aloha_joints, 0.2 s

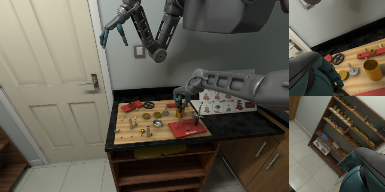R joints 10 11 -9 144 7 -115 16, 411 -206 1342, 0 0 -100, 100 0 0, 96, tips 15 -12 123, 21 106 124, 4 106 125, -13 107 122. L joints 42 51 -114 132 5 -37 31, 140 44 1062, -3 -4 -100, -19 98 -3, 9, tips 15 -35 123, 24 -59 125, 6 -60 124, -10 -43 55. Torso joints 684. Base. Camera 515 525 1465, -28 -81 -51, -94 34 -2
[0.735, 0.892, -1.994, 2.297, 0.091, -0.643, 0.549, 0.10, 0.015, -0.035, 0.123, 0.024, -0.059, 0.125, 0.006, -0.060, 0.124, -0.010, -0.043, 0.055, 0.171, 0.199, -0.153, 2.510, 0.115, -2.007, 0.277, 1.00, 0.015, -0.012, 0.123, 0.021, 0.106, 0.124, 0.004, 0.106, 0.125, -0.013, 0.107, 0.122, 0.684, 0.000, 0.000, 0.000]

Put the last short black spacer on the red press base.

[0.802, 0.832, -2.062, 2.144, 0.250, -0.461, 0.540, 0.00, 0.015, -0.044, 0.120, 0.022, -0.054, 0.123, 0.006, -0.055, 0.122, -0.010, -0.043, 0.056, 0.172, 0.199, -0.153, 2.511, 0.116, -2.008, 0.277, 1.00, 0.015, -0.012, 0.123, 0.021, 0.106, 0.124, 0.004, 0.106, 0.125, -0.013, 0.107, 0.122, 0.684, 0.000, 0.000, 0.000]
